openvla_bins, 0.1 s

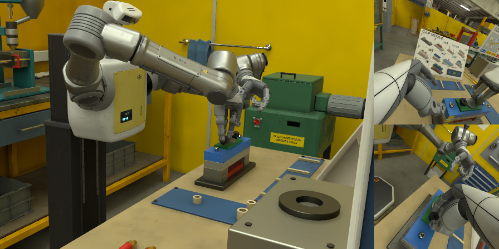R 105 32 1327, -4 97 24, 38 -20 90, 17, tips 16 34 134, 25 68 135, 6 66 135, -11 46 60. L 205 -56 1497, -36 73 -58, -90 -13 41, 30, tips 13 -18 134, 16 -83 135, 7 -47 80, -11 -43 71. Base. Camera 484, 3 -97 -24

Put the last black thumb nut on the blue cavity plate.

128 128 128 127 165 137 5 128 128 128 128 128 128 128 128 128 128 128 128 128 128 128 128 128 128 75 128 128 128 128 128 128 128 128 128 128 128 128 128 128 128
